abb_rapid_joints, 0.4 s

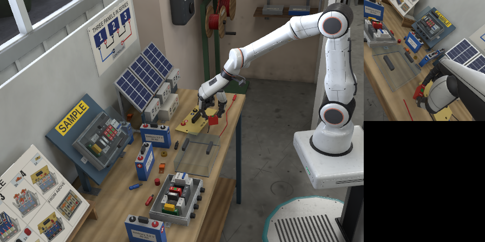R joints 34 3 123 33 36 -78, 533 -205 122, -1 -1 -100, 100 5 -1, 22, tips 21 35 176, 22 94 178, 9 64 89, -14 60 80, -31 59 72. Torso joints 510. Base. Camera 660 1188 1102, 1 -81 -58, -99 5 -9
MoveAbsJ [33.8,2.8,122.7,33.4,35.8,-78.4], vmax, fine, tool0;
g_MoveTo 22.2;
Set_thumb [21.1,35.4,176.4];
Set_index [22.1,94.1,177.9];
Set_middle [9.5,63.6,88.6];
Set_ring [-14.4,59.8,80.0];
Set_little [-31.1,59.1,72.1];
Set_torso [510.0];
Set_base [0.0,0.0,0.0];

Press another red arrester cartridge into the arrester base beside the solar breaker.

MoveAbsJ [18.6,0.3,123.3,17.5,25.9,-41.4], vmax, fine, tool0;
g_MoveTo 7.2;
Set_thumb [23.4,61.9,169.5];
Set_index [25.6,68.5,170.0];
Set_middle [9.4,63.7,88.4];
Set_ring [-14.5,60.9,79.5];
Set_little [-30.4,58.7,72.3];
Set_base [0.0,0.1,0.0];
